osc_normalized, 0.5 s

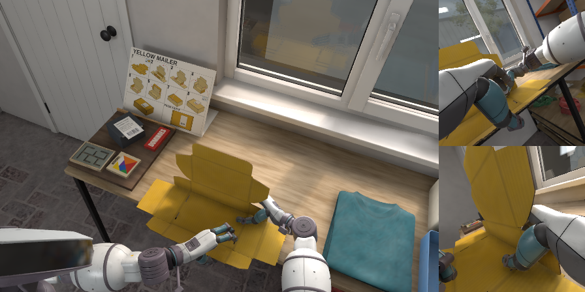R 754 -129 790, -27 79 -55, 81 49 31, 50, tips 23 23 153, 30 94 154, 6 94 155. L 583 -141 805, 50 -39 -77, -71 31 -63, 82, tips 22 -6 153, 30 -107 154, 6 -108 155. Base. Camera 101 -324 1895, 61 27 -75, 43 -90 3

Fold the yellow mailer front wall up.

[0.000, 0.000, 0.000, 0.000, 0.000, 0.000, -0.02, -0.010, -0.009, -0.002, 0.000, 0.000, 0.000, 0.000, 0.000, 0.000, 0.381, 0.017, 0.267, -0.012, -0.048, 0.004, -0.15, -0.004, -0.021, 0.004, 0.000, 0.000, 0.000, 0.000, 0.000, 0.000, 0.000, 0.000, 0.000]
